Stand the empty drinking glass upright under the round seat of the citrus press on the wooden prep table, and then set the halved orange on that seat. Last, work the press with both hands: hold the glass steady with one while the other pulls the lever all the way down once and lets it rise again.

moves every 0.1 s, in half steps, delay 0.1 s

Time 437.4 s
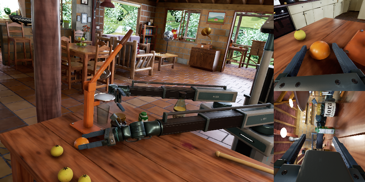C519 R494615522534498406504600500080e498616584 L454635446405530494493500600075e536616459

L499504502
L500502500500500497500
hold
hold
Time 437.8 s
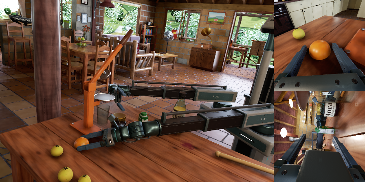C519 R494615522534498406504600500080e498616584 L453636446405532494494499600075e536616459

L500500500498500499495
hold
hold
hold
L500500497498500499495
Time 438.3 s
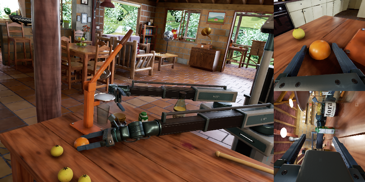C519 R494615522534498406504600500080e498616584 L453636447405532494494499600071e536616459

hold
L500500497498500499495
hold
L500500497498500499495
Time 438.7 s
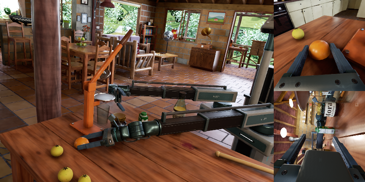C519 R494615522534498406504600500080e498616584 L453636447405532495494499600062e536616459

hold
hold
hold
L500500497498500499495
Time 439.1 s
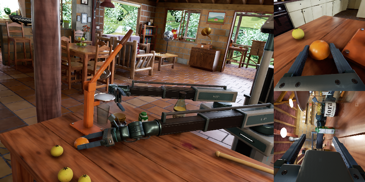C519 R494615522534498406504600500080e498616584 L453636447405532495494499600060e536616459

hold
hold
R502494501 L500498497498498499505
R503486500e498490499 L500490497e497490500
R501474498e498476499 L500478497e497476500
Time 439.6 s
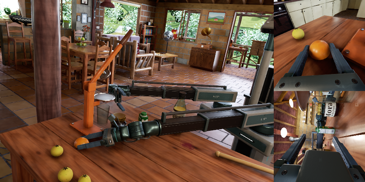C519 R494614522534498406504600500080e498615584 L453636446405532494494499600059e536615459

R501460498e497464497 L501460498e498464499
R502450501e497458500 L503448500500500500505e500458500
R503442503e497456500 L503440500e501456498
R502436501e498456499 L503436500e503456500
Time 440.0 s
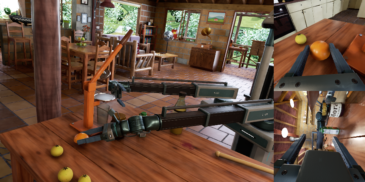C519 R494607522534498406504600499080e498609584 L453628446405532494494500600057e535609459

R503442500e497456497 L502442501e500456500
R503446500e497456497 L502444501e500456500
R503448500e497456497 L502446501e498456499
R502446501e496456499 L503444500e500456500
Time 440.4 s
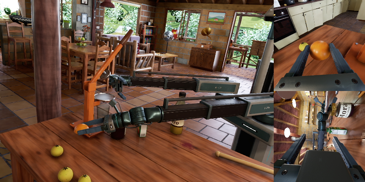C519 R494595522534497406505600498080e498596584 L453616446405531494494500600057e536596459

R502446501e496456499 L502446501e498456499
R502446501e496458499 L502444501e498458499
R503448500e497458497 L502446501e498458499
R503446500e497458497 L503446500e498458499
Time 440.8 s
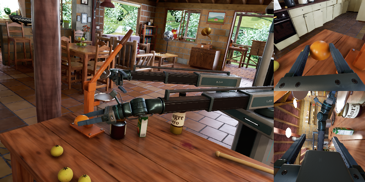C519 R494585522534497406505600498080e498586584 L453606446405531494494500600057e536586459

R503448500e496458499 L503446500e498458499
R502446501e496458499 L503446500e498458499
R502446501e496456499 L502446501e498456499
R502452501e496458499 L502452501e496458499
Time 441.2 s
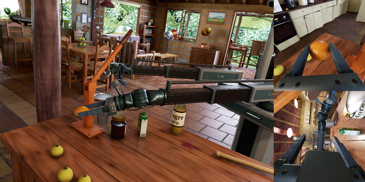C519 R494575522534497406505600498080e498576584 L453596446405531494494500600057e536576459

R503464500e496460499 L502462501e496460499
R503476500e496476499 L503474500e497476497
hold
hold
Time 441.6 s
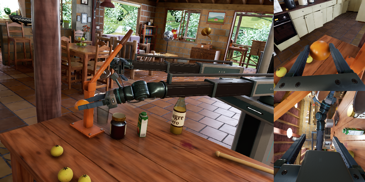C519 R494570522534498406504600500080e498570584 L453591446406533494494500600057e535570459

hold
hold
L517494517
L533494538
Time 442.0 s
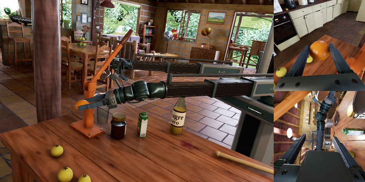C519 R494570522534498406504600500080e498571584 L453592446406533494494500600057e536571459

R502494501 L546492557499502502500
L551494567
L553494574500504500500
L548494580
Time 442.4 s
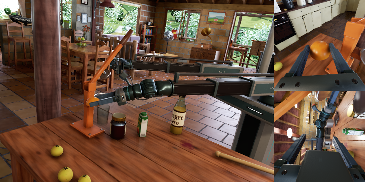C519 R494570522534498406504600500080e498571584 L465591462405532496495500600057e548571472

L542496583500504500500
L535496585500504500500
L524494589500504500500
L514494588500504500500
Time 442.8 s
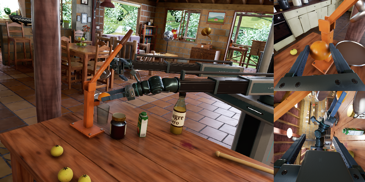C519 R494570522534498406504600500080e498571584 L472591480405532498498500600057e556571488

L501496585500502500500
L488496579
L480494561500498500500
L478494542
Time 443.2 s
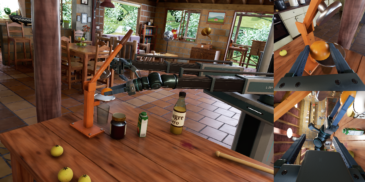C519 R494570522534498406504600500080e498571584 L471591496405533499499500600057e555571500

L482494527502498501500
L487494518
L494494510500498500500
hold
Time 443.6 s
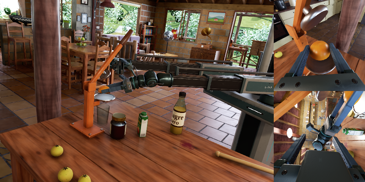C519 R494570522534498406504600500080e498571584 L467591502405532497497500600057e551571507

L503496500
hold
R503496500
R503506500e497510497 L503504500e498510499
R503520500e497526497 L503520500e498526499
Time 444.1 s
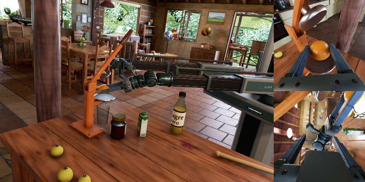C519 R494571522534498406504600500080e498571584 L467592502405532497497500600057e551571507

R501530498e497536497 L501530498e498536499
R501528498e497534497 L501528498e498534499
R503514500e498520499 L503514500e497520500
hold
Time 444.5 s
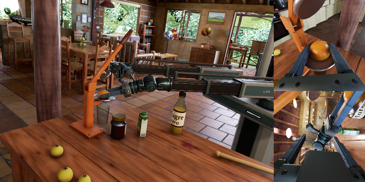C519 R494577522534498406504600500080e498578584 L467598502405531497496499600057e551578507

hold
R503488503497496495500 L502502501497500497515
R503478505495494488500
R504468508493492484500
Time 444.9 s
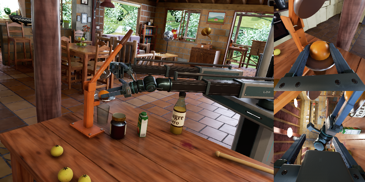C519 R494575522536495407509600498080e497578584 L467598502405531496496499600057e551578507

R505462510491490479500
R508456512491490477500
R510454513489490475500 L507494501
R507452514489488475500 L521484502495502506500
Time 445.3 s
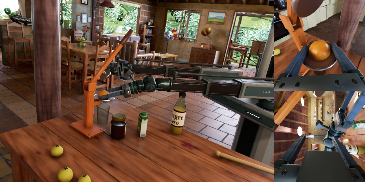C519 R495567525541482411526596492080e495578584 L467598502405532496496500600072e551578508

R505450512489486475500 L537476505488502508508
R505450512489486475500 L552480507479502506500
R506452515491488474500 L560490509473504501500
R506452515491488474500 L563500509470504495500
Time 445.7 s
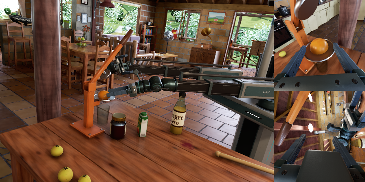C519 R496558528544467417545589489080e494578584 L477595503404528494498514599080e562578510

R506452515489486475500 L559506508467502493500
R506452515489486475500 L549508507468500491500
R504454517489486475500 L539508507469502490500
R504454517488486477500 L523504504454512490500
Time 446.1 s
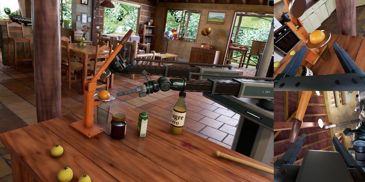C519 R496548531545452425562577488080e494578582 L488598505406532488501538592080e572578515

R504456517490486478500 L510500501435522490500
R506460515491486479500 L503498500418528488500
R504464514493486481500 L501498498404532487500
R504472511494490485500 L501496498401534487500
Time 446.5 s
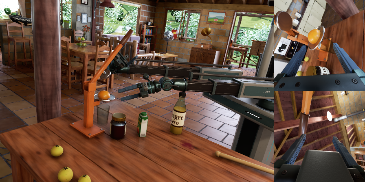C519 R497541535544440433575565491080e495578581 L489598505406532488522582552080e572578515

R504478508495492490500 L503496500399536486500
R502484504497496495500 L503498500399536486500
L503498500399534486500
L503496500399534486500
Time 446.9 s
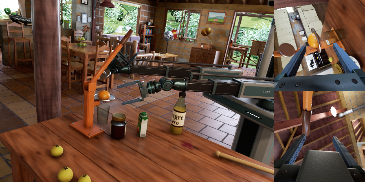C519 R497538536543436436579561492080e496578580 L489599505406533488534593484080e572578515

L502496501401534487500
L500496500411532487500
L501500498424526488500
L504516498449520483500
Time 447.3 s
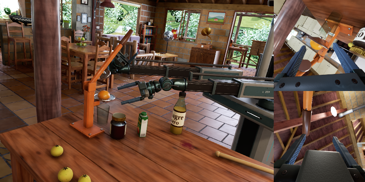C519 R497538536543436436579561491080e496578580 L489599505407533487528549417080e572578515

L504532498471516478500
R503496500 L503538497478514476500
L504538498481514476500
L504538498481512476500
